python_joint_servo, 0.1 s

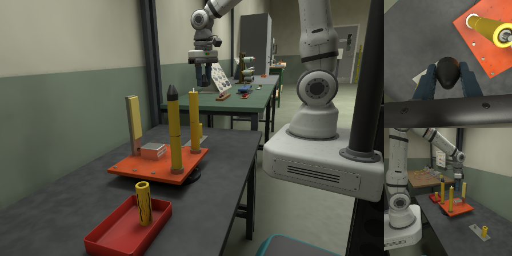R joints -10 3 119 0 58 -152, 445 70 317, 1 0 -100, 31 95 0, 32. Torso joints 456. Camera -49 866 409, 55 -79 -28, -82 -56 -4
arm.servo_j([-0.181, 0.047, 2.081, 0.000, 1.008, -2.646])
arm.gripper.move(0.032)
torso.move(0.456)

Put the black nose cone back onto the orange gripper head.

arm.servo_j([-0.247, 0.031, 2.018, 0.004, 1.095, -2.756])
arm.gripper.move(0.000)
